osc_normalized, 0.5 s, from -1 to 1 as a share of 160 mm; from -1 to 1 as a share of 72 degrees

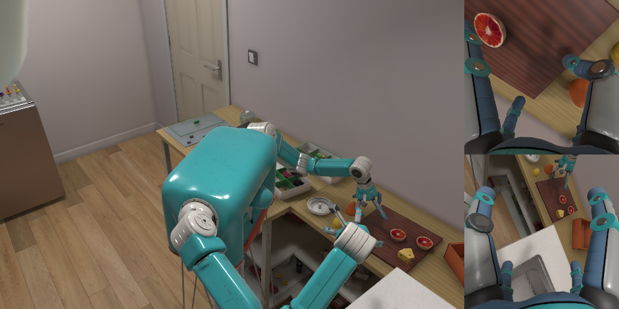R 426 -96 410, -4 77 -64, 100 3 -4, 126, tips 0 -73 123, 72 0 123, 0 72 123, -72 0 123. L 459 407 117, 29 12 -95, -63 -73 -28, 70, tips 0 41 123, 90 0 114, 0 -42 123, -93 0 111. Base. Camera 442 -916 1172, -34 77 -54, 92 39 -3

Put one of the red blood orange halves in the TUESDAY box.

[0.000, 0.000, 0.000, 0.000, 0.000, 0.000, -1.00, 0.000, 0.000, 0.000, 0.000, 0.000, 0.000, 0.000, 0.000, 0.000, 0.000, 0.000, 0.000, 0.118, -0.187, -0.007, -0.021, -0.007, -0.041, -0.11, 0.000, 0.000, 0.000, 0.017, 0.000, -0.015, 0.000, 0.000, 0.000, 0.000, 0.000, 0.000, 0.000, 0.000, 0.000]
